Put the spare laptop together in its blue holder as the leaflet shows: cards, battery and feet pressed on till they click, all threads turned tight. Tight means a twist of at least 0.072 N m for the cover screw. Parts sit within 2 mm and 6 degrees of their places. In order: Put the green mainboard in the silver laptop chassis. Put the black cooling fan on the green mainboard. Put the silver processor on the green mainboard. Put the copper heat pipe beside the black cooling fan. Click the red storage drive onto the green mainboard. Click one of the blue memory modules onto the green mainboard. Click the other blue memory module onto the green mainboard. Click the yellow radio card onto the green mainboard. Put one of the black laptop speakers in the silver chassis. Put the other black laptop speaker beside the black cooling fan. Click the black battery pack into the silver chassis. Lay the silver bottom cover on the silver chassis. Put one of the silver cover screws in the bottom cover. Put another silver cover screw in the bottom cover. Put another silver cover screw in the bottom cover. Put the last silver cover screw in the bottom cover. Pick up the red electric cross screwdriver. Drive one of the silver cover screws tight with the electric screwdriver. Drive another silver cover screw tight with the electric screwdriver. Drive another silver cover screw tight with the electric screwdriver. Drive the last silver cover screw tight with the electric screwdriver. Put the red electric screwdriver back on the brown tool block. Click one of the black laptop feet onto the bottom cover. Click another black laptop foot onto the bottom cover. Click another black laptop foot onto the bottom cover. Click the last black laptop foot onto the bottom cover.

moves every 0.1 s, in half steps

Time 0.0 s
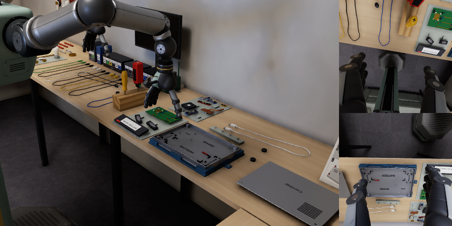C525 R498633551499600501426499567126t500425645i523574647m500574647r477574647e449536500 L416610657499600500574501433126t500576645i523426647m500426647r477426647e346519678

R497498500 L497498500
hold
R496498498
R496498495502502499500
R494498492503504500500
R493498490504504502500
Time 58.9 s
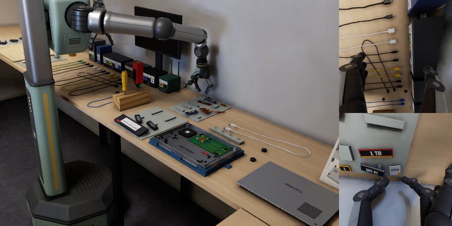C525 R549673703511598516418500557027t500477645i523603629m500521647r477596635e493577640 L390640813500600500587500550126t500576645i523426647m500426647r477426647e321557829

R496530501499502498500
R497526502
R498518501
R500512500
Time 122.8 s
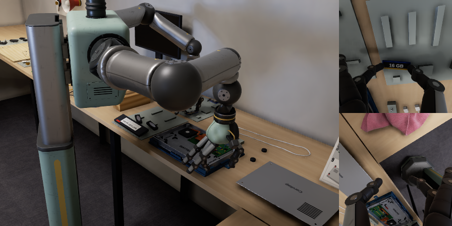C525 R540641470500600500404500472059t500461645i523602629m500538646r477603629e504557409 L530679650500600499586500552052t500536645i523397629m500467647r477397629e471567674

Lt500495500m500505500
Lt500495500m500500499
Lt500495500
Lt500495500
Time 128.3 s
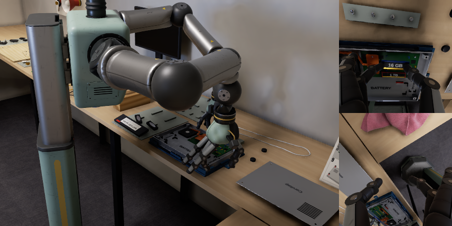C525 R540641470500600500404500472059t500461645i523602629m500538646r477603629e504557409 L552668571502600498566497425044t500528645i523413640m500466647r477413640e511559624

hold
hold
L498498504
hold
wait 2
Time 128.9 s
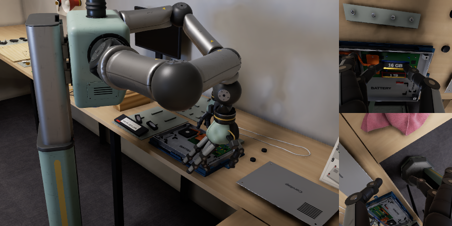C525 R540641470500600500404500472059t500461645i523602629m500538646r477603629e504557409 L552668571502600498566497425044t500528645i523413640m500466647r477413640e511559624

L501514494
L503526490502498499500
L501524492
L500518497
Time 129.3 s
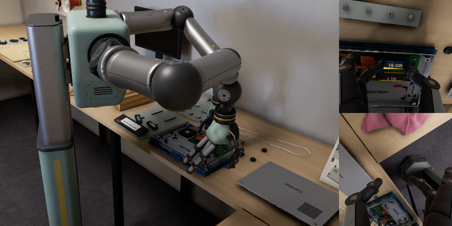C525 R540641469500600500404500472059t500461645i523602629m500538646r477603629e504557409 L553673569503600499567497426044t500528645i523413640m500466647r477413640e513562622

L498514501
L497512502
hold
hold
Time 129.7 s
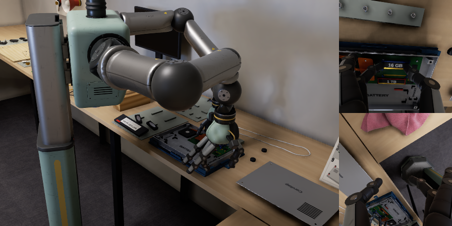C525 R540641470500600500404500472059t500461645i523602629m500538646r477603629e504557409 L553675569503600499567497426044t500528645i523413640m500466647r477413640e513564621

hold
L497498500
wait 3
L498500501500498500500
hold
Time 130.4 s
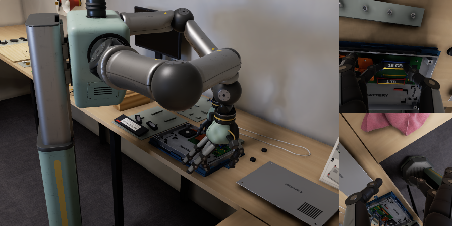C525 R540641470500600500404500472059t500461645i523602629m500538646r477603629e504557409 L553676569503600499567497426044t500528645i523413640m500466647r477413640e513564621

L497502500
L497504500
hold
hold
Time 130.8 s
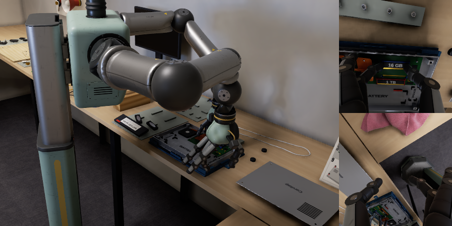C525 R540641470500600500404500472059t500461645i523602629m500538646r477603629e504557409 L553676569503600499567497426044t500528645i523413640m500466647r477413640e513564621

hold
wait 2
L498504501
L498508501
L498512501
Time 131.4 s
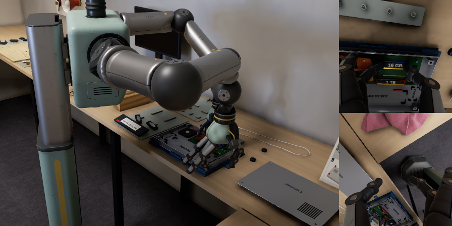C525 R540641470500600500404500472059t500461645i523602629m500538646r477603629e504557409 L553676569503600499567497426044t500527645i523413640m500466647r477413640e513564621

L498518501
L497522502
L497526502
L495528504498500501500
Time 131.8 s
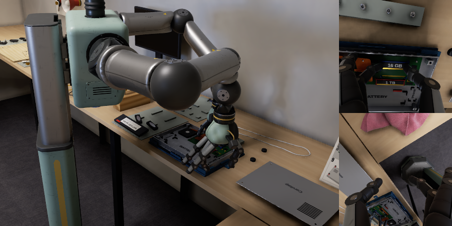C525 R540641469500600500404500472059t500461645i523602629m500538646r477603629e504556409 L553677569503600499567497426044t500526644i523413640m500464646r477413640e513565620

L495530504
hold
L495528504500500500500
hold
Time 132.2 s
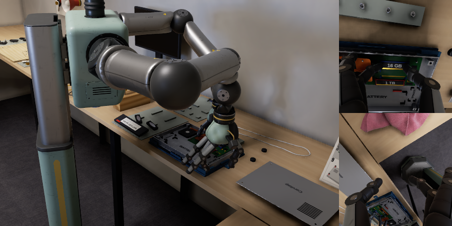C525 R540641469500600500404500472059t500461645i523602629m500538646r477603629e504556409 L553677569503600498568497426045t500526644i523413640m500464646r477412639e513565621

L495526504
L495520504
L495512504
L495502504
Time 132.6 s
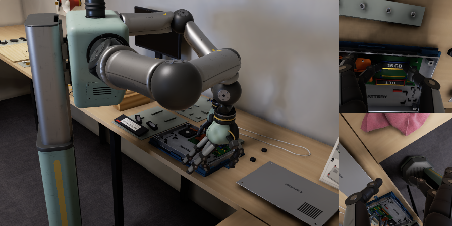C525 R540641469500600500404500472059t500461645i523602629m500538646r477603629e504556409 L553677569503600498568497426044t500527644i523413640m500465646r477413640e513565621

L495496504
L497494502
hold
hold
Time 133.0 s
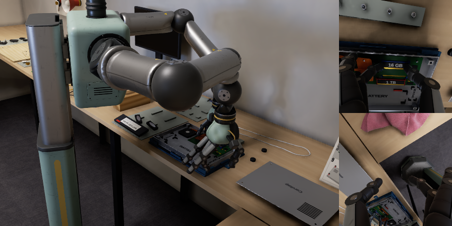C525 R540641470500600500404500472059t500461645i523602629m500538646r477603629e504557409 L553676569503600498568497426044t500528645i523413640m500466647r477413640e513565621

hold
Lt500496499i500500501r500500501
Lt500499499i500496498m500506499r500496498
Lt500504500i500489493m500503500r500491494
Lt500507500i500487491m500501500r500487491
Lt500507500i500488491r500489491
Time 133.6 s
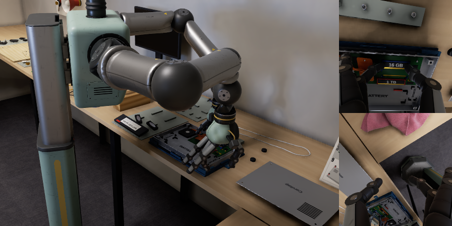C525 R540641470500600500404500472059t500461645i523602629m500538646r477603629e504557409 L553676569503600498568497426047t500531645i523402633m500467647r477402633e513564622

Lm500499500r500492494
hold
Lr500496496
Lr500497497
L496494501
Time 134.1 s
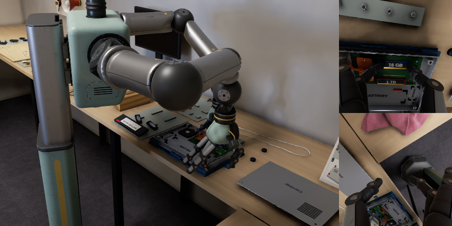C525 R540641470500600500404500472059t500461645i523602629m500538646r477603629e504557409 L553676569503600498568497426051t500535645i523398630m500466647r477399631e513564622

L496488501r500497497
L498480501
L498474501
L498470501
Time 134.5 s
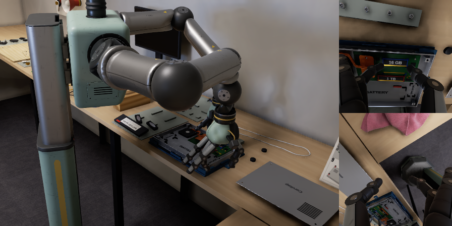C525 R540641470500600500404500472059t500461645i523602629m500538646r477603629e504557409 L553672569503600498568497426051t500535645i523398630m500466647r477399631e512562622

L497468502
L497478502
hold
hold
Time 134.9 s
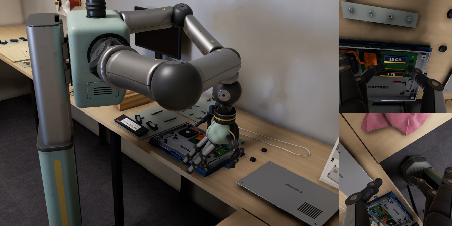C525 R540641470500600500404500472059t500461645i523602629m500538646r477603629e504557409 L553668569503600498568497426051t500535645i523398629m500466647r477399631e512559623

hold
hold
L498496521500484500500t500502500m500499500
L500490547498466501500
L502486576497448502500e479498556
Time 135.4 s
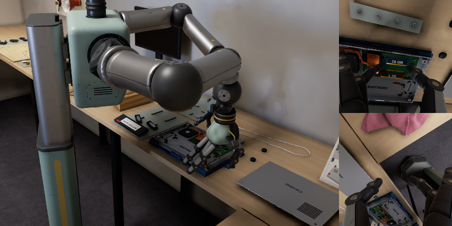C525 R540641469500600500404500472059t500461645i523602629m500538646r477603629e504557409 L553667574503600498576497435053t500536645i523398629m500466647r477399631e511560627

L502486593495434504500m500499500e472500566
L504490602494426502500e465506573
L502496603493426500500
L502498603494426499500
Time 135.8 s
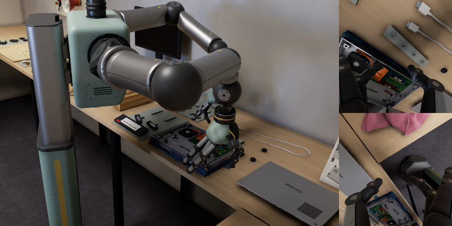C525 R540641470500600500404500472059t500461645i523602629m500538646r477603629e504557409 L554665595503600495598497483054t500537645i523398629m500465647r477399631e503561643

L502498600494428499500
L502498600496428501500
L504498602494428499500
L502498603494426499500
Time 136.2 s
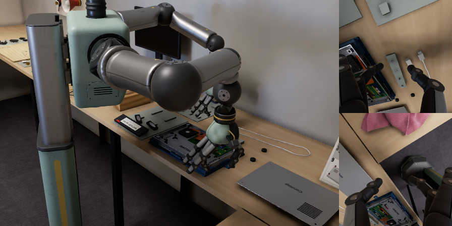C525 R540641470500600500404500472059t500461645i523602629m500538646r477603629e504557409 L556665616506600494593497537054t500537645i523398629m500465647r477399631e493564656

L502498606494426499500
L502498600495428496500
L501500599496428495500e464510529
L502498600496428495500e468508524
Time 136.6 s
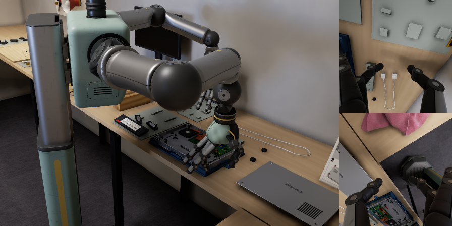C525 R540641470500600500404500472059t500461645i523602629m500538646r477603629e504557409 L557665639511599495558498581054t500537645i523398629m500465647r477399631e483567666

L502498600496428495500e471508522
L502500600498428494500
L502500603499426496500
L503500598499428496500
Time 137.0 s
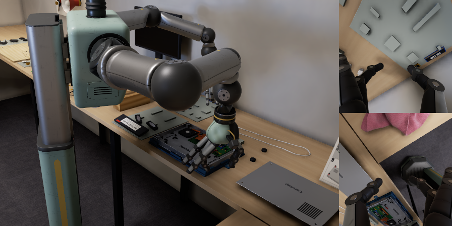C525 R540641470500600500404500472059t500461645i523602629m500538646r477603629e504557409 L558666661516599500507499600054t500537645i523398629m500465647r477399631e477569670

L504502599498426494500
L502512596498428494500
L501518592501430494500
L502518576502440496500
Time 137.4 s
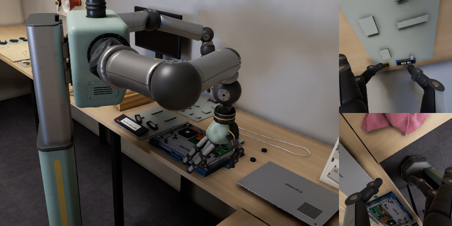C525 R540641470500600500404500472059t500461645i523602629m500538646r477603629e504557409 L559668683517598509453500588054t500537645i523398629m500465647r477399631e477573670

L501512552502458496500
L499508526502478499500
L499502508502494499500
hold
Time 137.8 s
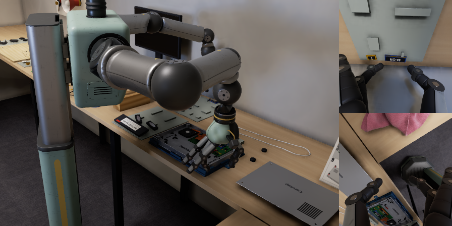C525 R540641470500600500404500472059t500461645i523602629m500538646r477603629e504557409 L559670690516598513437500577054t500537645i523398629m500465647r477399631e479576669

hold
hold
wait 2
L498498497
hold
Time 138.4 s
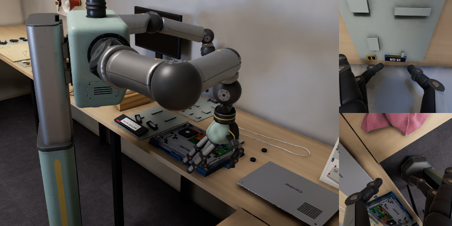C525 R540641470500600500404500472059t500461645i523602629m500538646r477603629e504557409 L559670690516598513437500578054t500537645i523398629m500465647r477399631e478576669

hold
L499498498
hold
hold
L501506502
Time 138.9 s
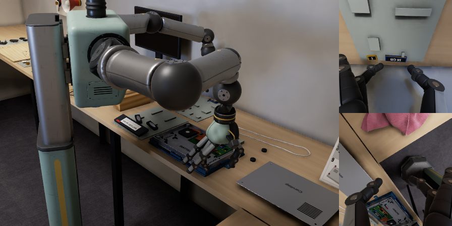C525 R540641470500600500404500472059t500461645i523602629m500538646r477603629e504557409 L560670690516598513437500578054t500537645i523398629m500465647r477399631e479576669

L504516502
L508528504
L512534506501500502500
L508530507
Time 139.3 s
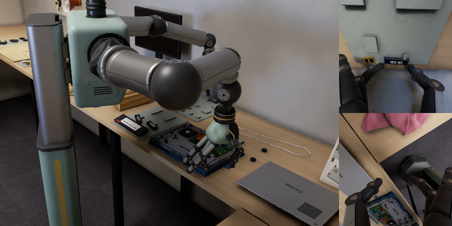C525 R540641470500600500404500472059t500461645i523602629m500538646r477603629e504557409 L562677691515598513437499578054t500537645i523398629m500465647r477399631e483579666

L504522502
L501514502
L498510501
L497506502
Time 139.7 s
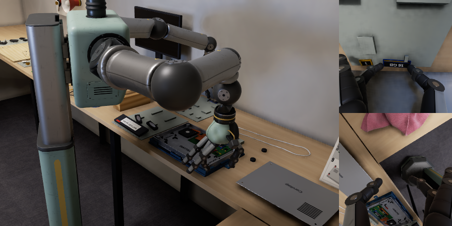C525 R540641470500600500404500472059t500461645i523602629m500538646r477603629e504557409 L563680692515598513437499578054t500537645i523398629m500465647r477399631e485582663

L500504500
hold
hold
L497498500
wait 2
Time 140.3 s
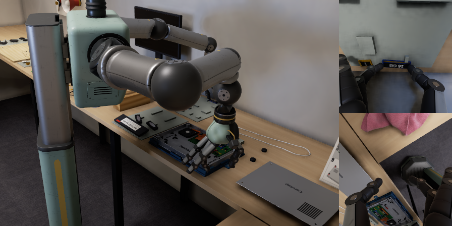C525 R540641470500600500404500472059t500461645i523602629m500538646r477603629e504557409 L563681692515598514437499578054t500537645i523398629m500465647r477399631e485582663

hold
hold
L497500500t500501500
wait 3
Lt500497500m500504500r500498498
Lt500495500m500505500
Lm500505500
Lt500495500m500505500
Lt500495500m500501500
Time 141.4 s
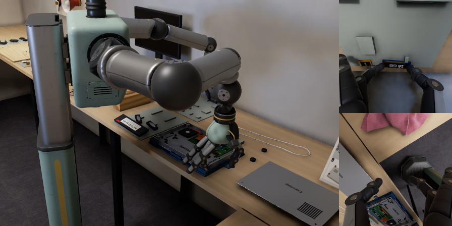C525 R540641470500600500404500472059t500461645i523602629m500538646r477603629e504557409 L563681692515598514437499578048t500534645i523398629m500468647r477400632e485582663

Lt500495500
Lt500498500m500504499
Lt500496499i500502502m500509498r500500499
Li500505504r500502502
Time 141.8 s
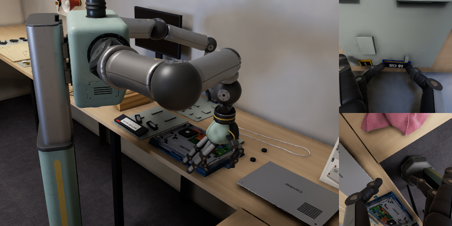C525 R540641470500600500404500472059t500461645i523602629m500538646r477603629e504557409 L563681692515598514437499578047t500533645i523398630m500468647r477401632e485582663

Li500506505r500503503
Li500506505r500503502
Li500506505
L497500500r500502502
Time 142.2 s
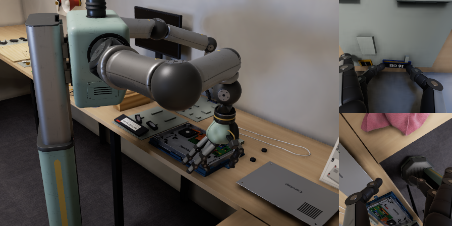C525 R540641470500600500404500472059t500461645i523602629m500538646r477603629e504557409 L563681692515598514437499578047t500533645i523405636m500469647r477406636e485582663

L497498500i500502501r500505503
L497496500
L497494500
L497490500r500504502
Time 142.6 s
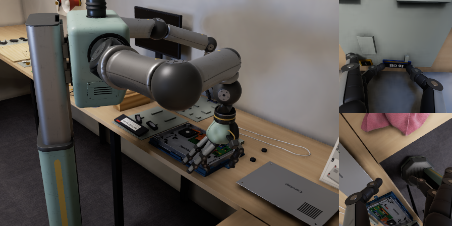C525 R540641470500600500404500472059t500461645i523602629m500538646r477603629e504557409 L563680692515598514437499578047t500533645i523411640m500469647r477411639e485582663

L497488500
L497484500
L496482498
L496480498
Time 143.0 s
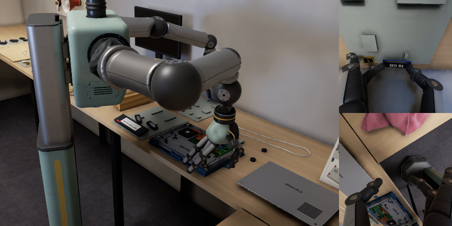C525 R540641470500600500404500472059t500461645i523602629m500538646r477603629e504557409 L563677691515598513437499578047t500533645i523411640m500469647r477413640e484580664

L497480500
L498482501
hold
hold
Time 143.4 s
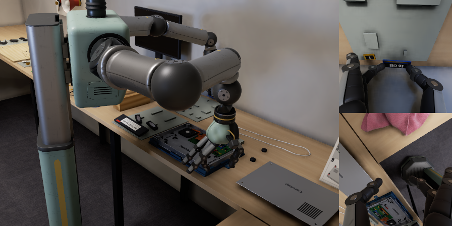C525 R540641470500600500404500472059t500461645i523602629m500538646r477603629e504557409 L563674692515598513437499578047t500533645i523411640m500469647r477413640e484579665

hold
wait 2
L498484497e506488498
L497470492
L493462463
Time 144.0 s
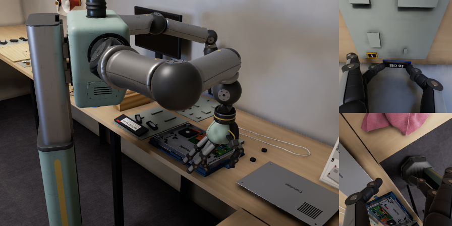C525 R540641470500600500404500472059t500461645i523602629m500538646r477603629e504557409 L563671690515598514437499578047t500533645i523411640m500469647r477413640e483576665

L489464431500498500500
L488470407
L486482398
L486492398500498500500e503498498
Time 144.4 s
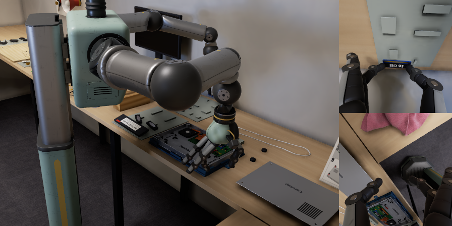C525 R540641470500600500404500472059t500461645i523602629m500538646r477603629e504557409 L560665670515598514436499577047t500533645i523411640m500469647r477413640e479573669

L487496395e511496492
L487498395e518500487
L487498395e524504482
Re504498502 L487500395500498500500e530494477
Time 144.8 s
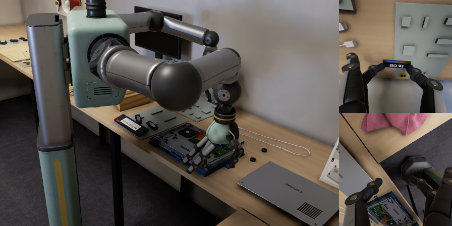C525 R540641470500600500404500472059t500461645i523602629m500538646r477603629e504557409 L558665647515598514435499576047t500533645i523411640m500469647r477413640e482573666

L488500397e538480471
Re504502502 L488500397e543474463
L487498395498498501500e545480457
L487496395e547476450
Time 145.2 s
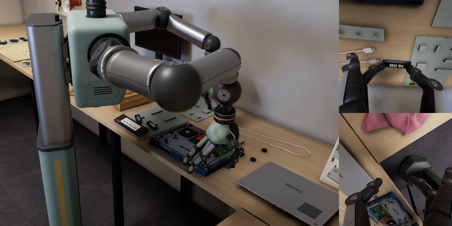C525 R540641470500600500404500472059t500461645i523602629m500538646r477603629e504557409 L556665627515598515434499575047t500533645i523411640m500469647r477413640e491568659

L485500396e546480448
L485498396e549476439
L486498398499498498500e548484434
L484500395e546482428
